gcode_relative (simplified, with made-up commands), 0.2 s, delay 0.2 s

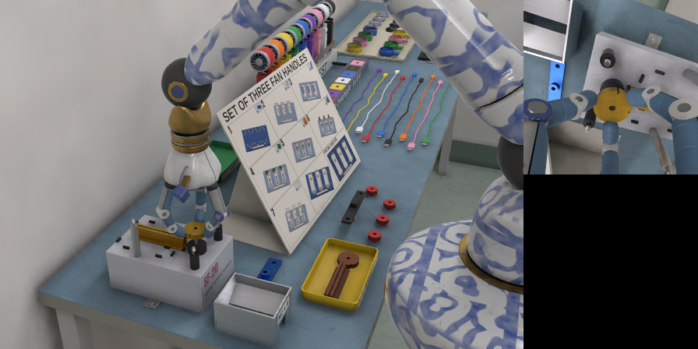R 554 33 130, -1 -1 -100, 98 -22 0, 34, tips 0 -24 146, 24 13 146, -21 12 146. Base. Camera 122 797 714, 33 -81 -49, -92 -38 0

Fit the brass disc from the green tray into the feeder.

G91 G1 X0.0 Y0.0 Z0.0 A0.0 B0.0 C0.0 S19.6
